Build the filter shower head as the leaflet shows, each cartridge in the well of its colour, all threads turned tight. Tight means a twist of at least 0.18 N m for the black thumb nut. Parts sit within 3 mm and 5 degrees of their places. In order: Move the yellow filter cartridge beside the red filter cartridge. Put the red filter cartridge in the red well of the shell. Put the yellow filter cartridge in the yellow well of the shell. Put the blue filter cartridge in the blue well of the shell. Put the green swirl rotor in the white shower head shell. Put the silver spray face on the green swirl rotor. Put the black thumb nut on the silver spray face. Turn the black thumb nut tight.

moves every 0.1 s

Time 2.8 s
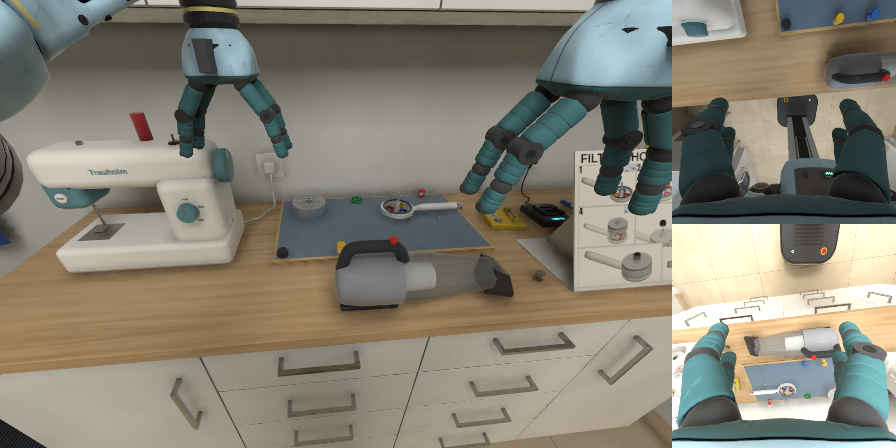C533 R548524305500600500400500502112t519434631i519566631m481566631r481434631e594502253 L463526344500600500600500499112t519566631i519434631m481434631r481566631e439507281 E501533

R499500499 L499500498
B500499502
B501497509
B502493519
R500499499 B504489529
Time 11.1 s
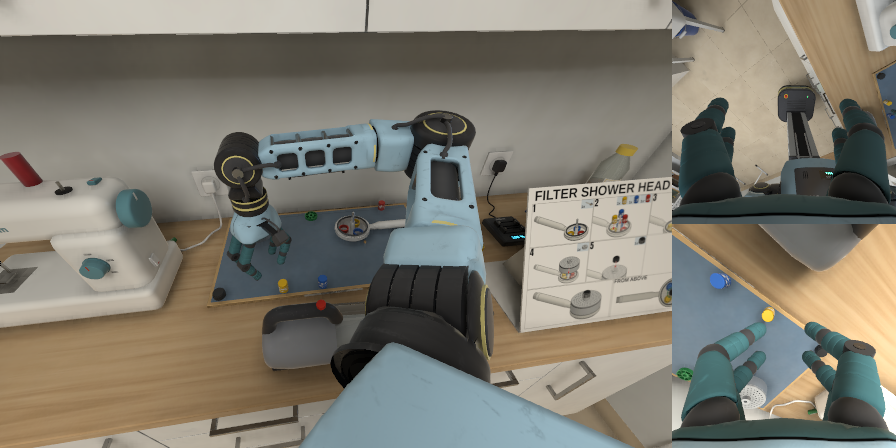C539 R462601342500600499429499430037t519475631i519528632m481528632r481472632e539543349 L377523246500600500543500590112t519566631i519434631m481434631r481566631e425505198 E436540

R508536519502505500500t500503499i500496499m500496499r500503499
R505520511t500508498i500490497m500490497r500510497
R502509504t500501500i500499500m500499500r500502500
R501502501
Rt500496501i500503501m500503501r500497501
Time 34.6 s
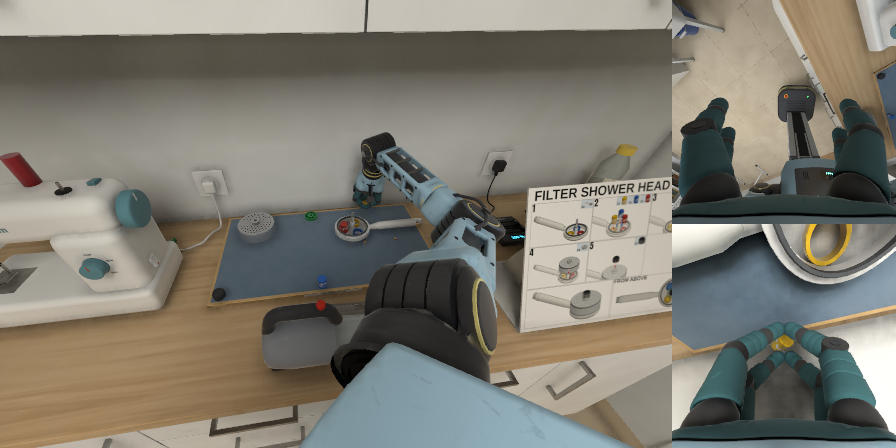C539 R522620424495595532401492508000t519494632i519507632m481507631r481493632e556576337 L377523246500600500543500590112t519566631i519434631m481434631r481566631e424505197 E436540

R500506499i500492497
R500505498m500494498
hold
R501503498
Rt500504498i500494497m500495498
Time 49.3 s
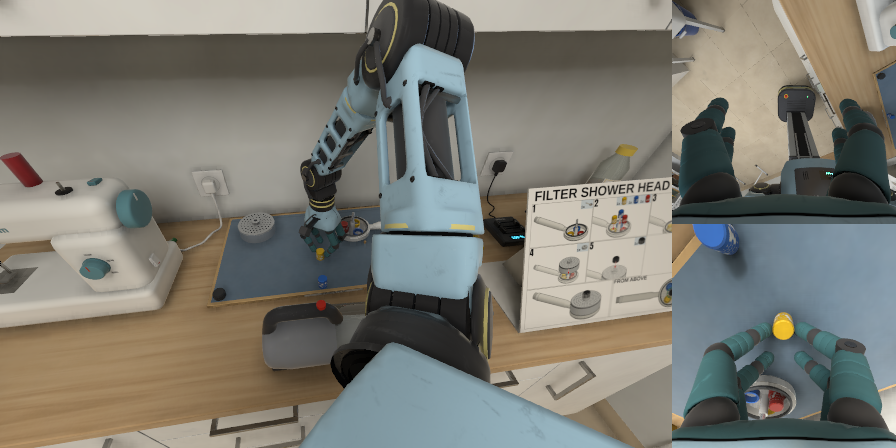C539 R490621375500600500410500544021t519481631i519518631m481519631r481481630e520508335 L377523246500600500543500590112t519566631i519434631m481434631r481566631e425505197 E436540

Rt500504501i500496501m500496501r500503501
Rt500503501i500497501m500497501
Rt500497500i500502500m500497501r500503501
Rt500503499i500494498m500497499r500503499
Rt500508497i500488495m500491496r500509496
Rt500513496i500482493m500485494r500514494
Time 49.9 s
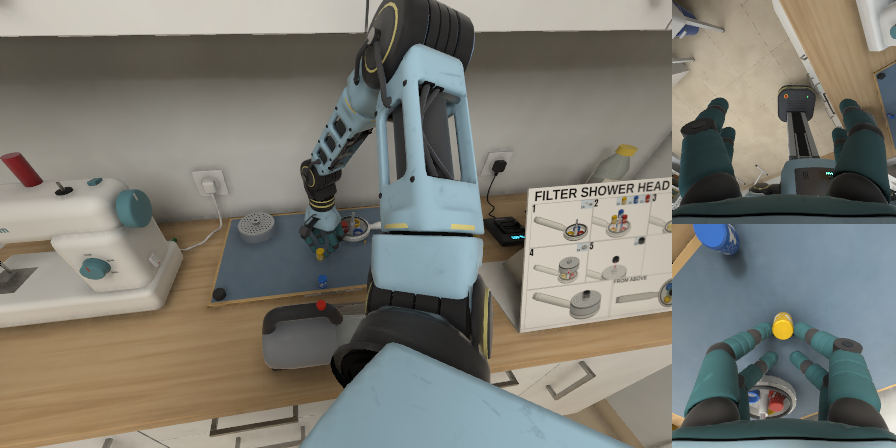C539 R490621375500600500410500544018t519482631i519516631m481513630r481486630e520508335 L377523246500600500543500590112t519566631i519434631m481434631r481566631e424505197 E436540

R501494499m500487494
R501481499t500512496i500483493
R501467504t500511496m500495498
R504460521500499500500
R507463541500498500500
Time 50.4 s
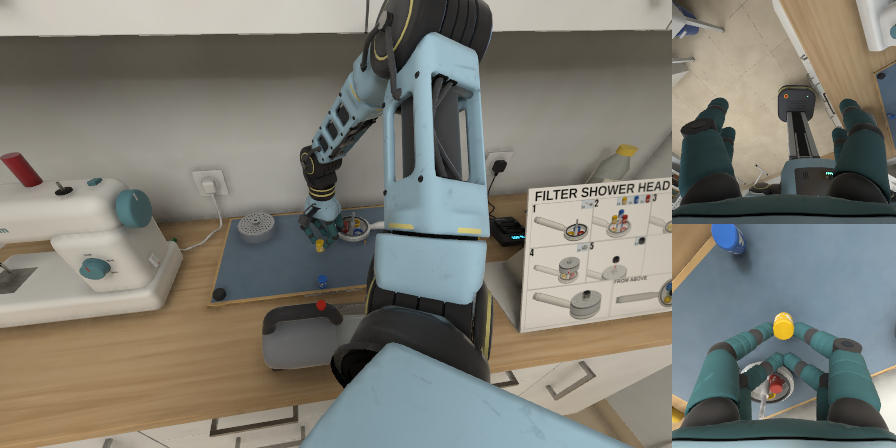C539 R490615376500600500410500544016t519484631i519516631m481506627r481493627e522505332 L377523246500600500543500590112t519566631i519434631m481434631r481566631e425505197 E436540

R510476560500497500500
R513490570500496500500
R520500574501496500500
R530504568501495500500t500510496i500484494m500496498r500504498
R547507551502494500500
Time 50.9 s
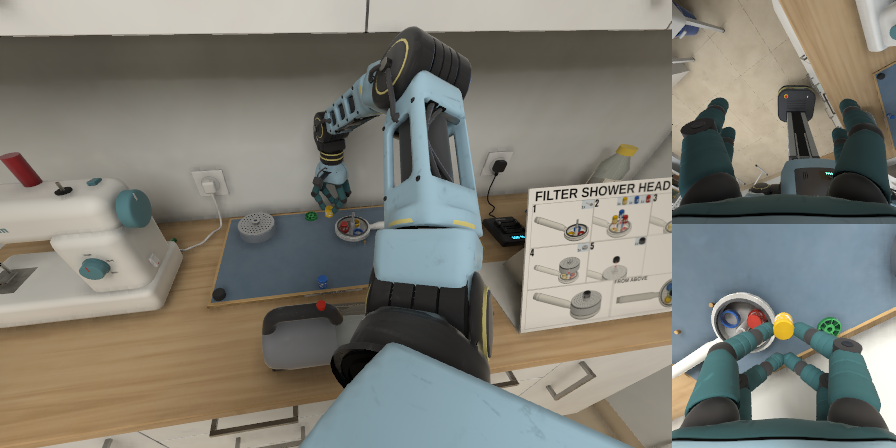C539 R496607406499600499408500539016t519484631i519516631m481506627r481493627e525519342 L377523246500600500543500590112t519566631i519434631m481434631r481566631e425505197 E436540

R557508532502493500500
R553508513502493500500
R540506501i500482493m500495498r500505498
R523504496501497499500
hold
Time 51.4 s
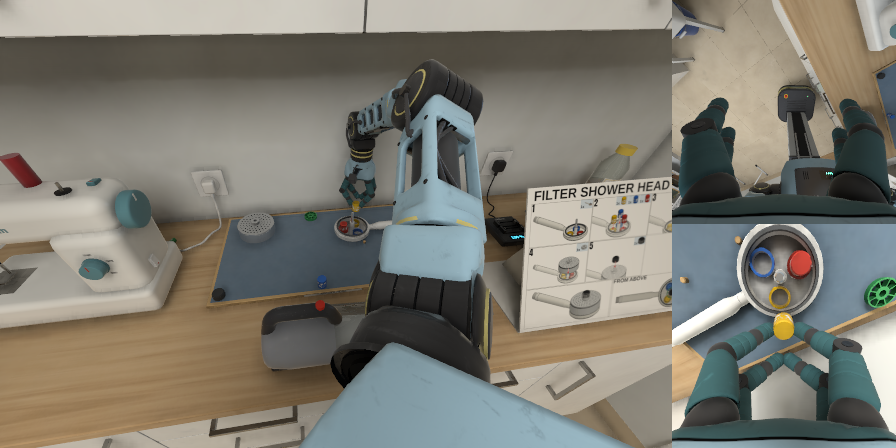C539 R514610414499600500405499532016t519484631i519516631m481506627r481493627e532525345 L377523246500600500543500590112t519566631i519434631m481434631r481566631e424505197 E436540

R503500498
hold
hold
hold
hold
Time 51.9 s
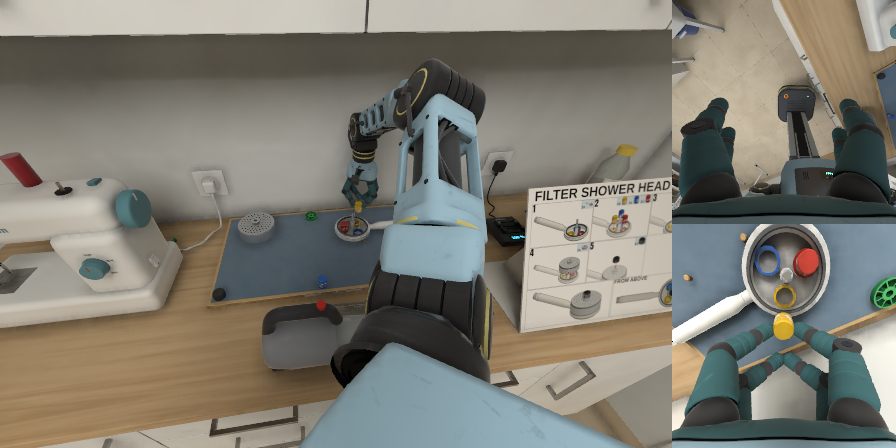C539 R516611414500600500405500531016t519484631i519516631m481506628r481493627e533525345 L377523246500600500543500590112t519566631i519434631m481434631r481566631e424505197 E436540

hold
R498501492500502500500
R496503486500504500500
R495506483500505500500
R496508484500505500500
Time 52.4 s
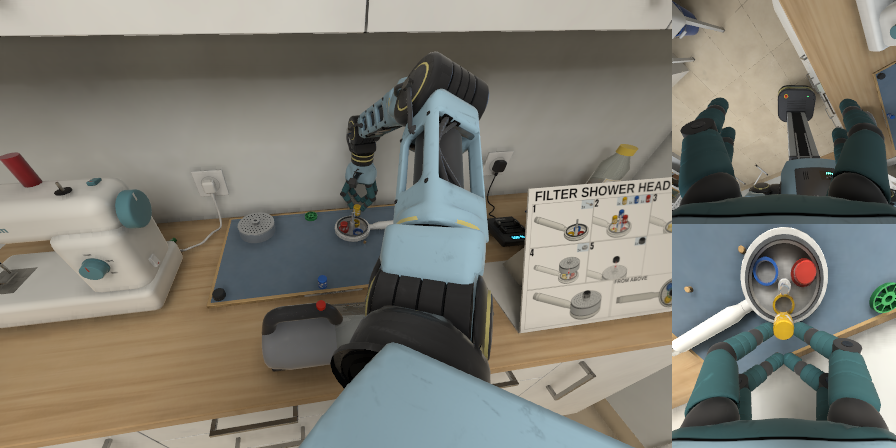C539 R515612411500600500406500534016t519484631i519516631m481506628r481493627e533523343 L377523246500600500543500590112t519566631i519434631m481434631r481566631e424505197 E436540

R498509489
R499510494
R500509497
R500509498
R501508498
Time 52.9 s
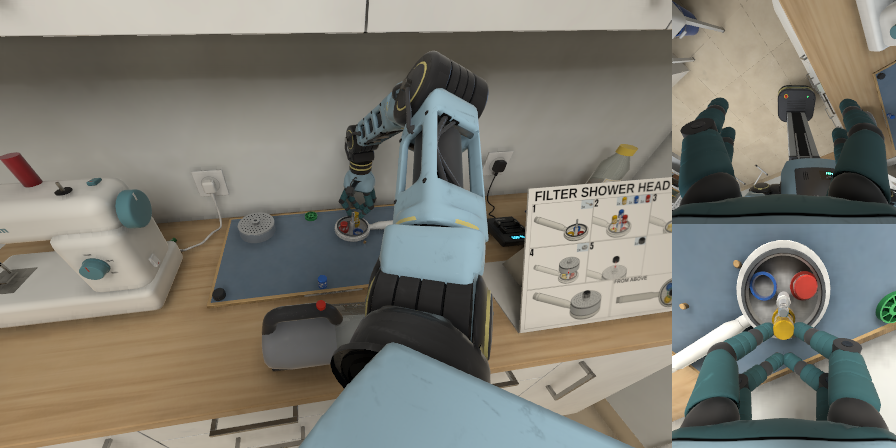C539 R514617408500600500407500537016t519484631i519516631m481506628r481493627e532523344 L377523246500600500543500590112t519566631i519434631m481434631r481566631e424505197 E436540

R501508498
R501507499
R500507499
R500504499
hold
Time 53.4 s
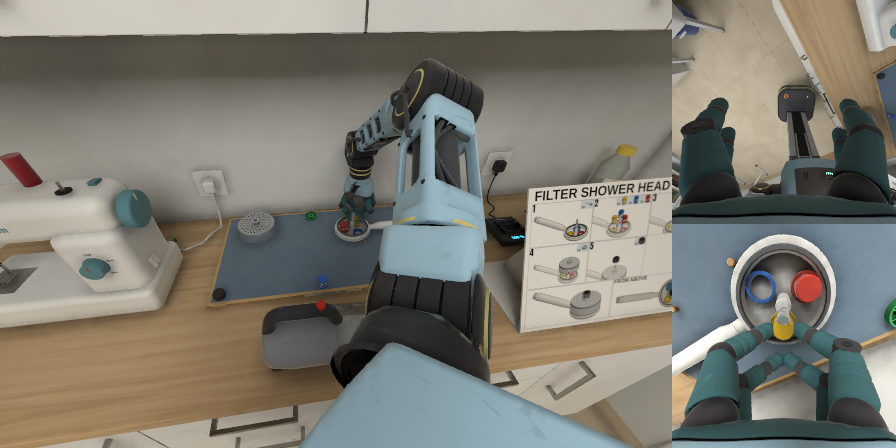C539 R514620408500600500407500537016t519484631i519516631m481506628r481493627e532525345 L377523246500600500543500590112t519566631i519434631m481434631r481566631e424505197 E436540

R501500498
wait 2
Rt500506499i500491497m500497499r500503499
Rt500499500i500500501m500501500r500501500
Rt500498500i500502500m500502500r500498500
Rt500496500i500504500m500504500r500496500
Rr500496500
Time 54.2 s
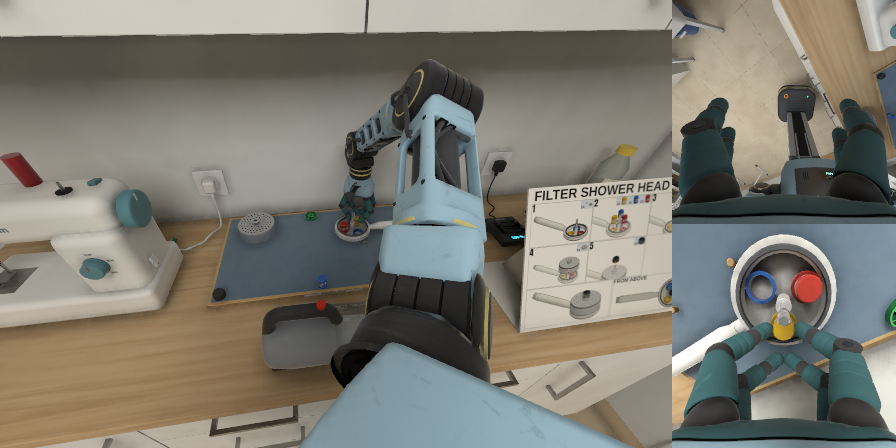C539 R514620408500600500407500537021t519481631i519518631m481508628r481492628e532525345 L377523246500600500543500590112t519566631i519434631m481434631r481566631e424505197 E436540

hold
Rt500500499m500507502r500493502
Rt500501500i500501500m500509502r500492502
R500491498t500500501m500509502r500492502
R500478499t500499501m500507502r500494502
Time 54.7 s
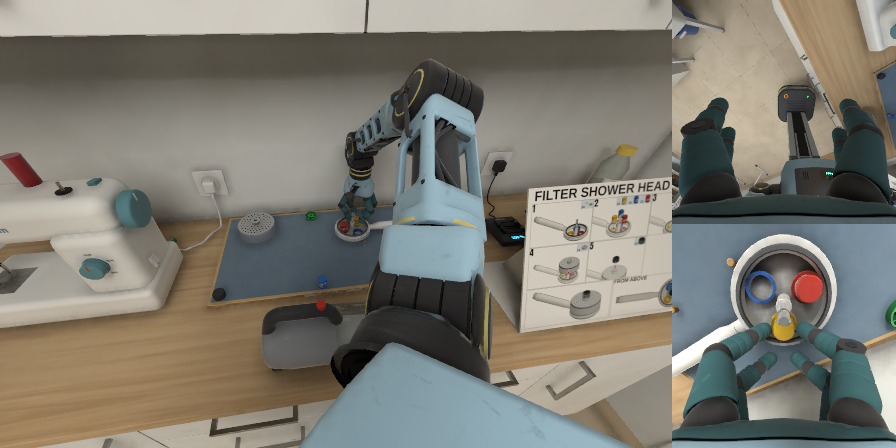C539 R514620408500600500407500537024t519480631i519520631m481516630r481483630e532525345 L377523246500600500543500590112t519566631i519434631m481434631r481566631e424505197 E436540

R499463496500498500500t500497500i500503500m500507501r500494501
R496452490500494500500m500505501r500495501
R492456479500484500500
R487472469500471500500e511476481
R483490460500460500500
